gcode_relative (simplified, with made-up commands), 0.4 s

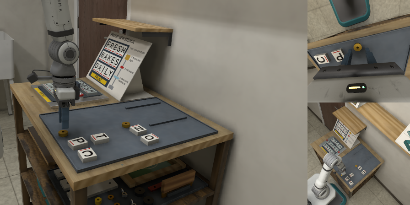R 361 23 55, -3 0 -100, 20 98 -1, 41. Base. Camera 72 -747 434, 61 71 -35, 78 -62 9

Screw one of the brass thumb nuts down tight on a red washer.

G91 G1 X-2.2 Y-2.8 Z-8.4 A0.0 B0.5 C0.0 S41.1
